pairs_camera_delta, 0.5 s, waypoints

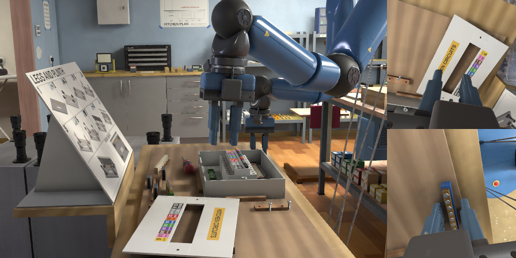R 220 80 1472, 1 98 21, 100 -1 -4, 28. L 57 18 834, -6 99 16, -99 -3 -17, 29. Base. Camera 414, -1 -98 -20

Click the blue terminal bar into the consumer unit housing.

R: position x=+0 y=-4 z=-1 grip=-28 | L: position x=+0 y=+0 z=+0 | base forward=+0 left=+0 turn_left=+0.0
